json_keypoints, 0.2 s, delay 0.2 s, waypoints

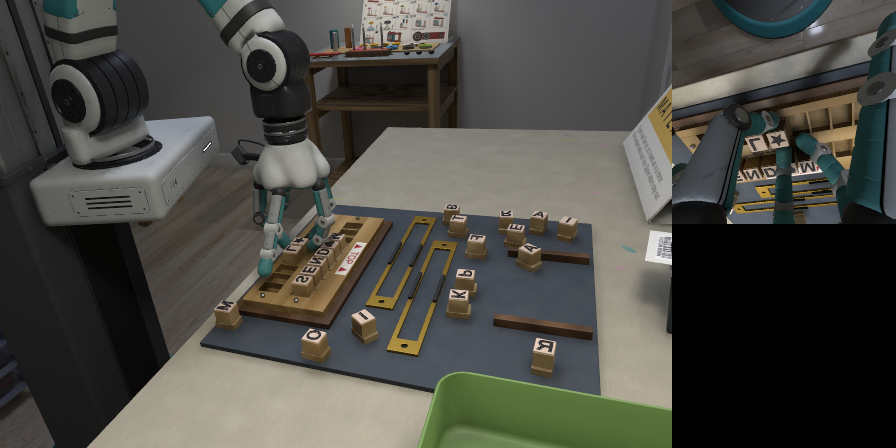R 379 -141 44, 1 -5 -100, 100 7 0, 28, tips 0 -22 147, 111 -36 131, 13 18 146, -13 18 147, -111 -36 131. Base. Camera 523 -822 408, -12 89 -45, 99 8 -10
{"arm": {"points": [378.5, -135.0, 163.3, 355.5, -143.2, 43.5, 403.0, -139.7, 43.6], "thumb": [0.0, -21.6, 146.6], "index": [111.2, -36.2, 130.7], "middle": [12.7, 17.6, 146.2], "ring": [-13.2, 18.0, 146.8], "little": [-111.3, -36.4, 130.6]}, "base": [0.0, 0.0, 0.000]}

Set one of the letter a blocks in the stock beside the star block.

{"arm": {"points": [378.5, -136.0, 174.1, 355.7, -144.1, 54.2, 402.8, -140.6, 54.3], "thumb": [0.0, -21.1, 146.6], "index": [112.7, -36.9, 129.6], "middle": [12.8, 17.7, 146.2], "ring": [-13.1, 18.8, 146.8], "little": [-112.2, -36.6, 129.6]}, "base": [0.0, 0.6, 0.000]}
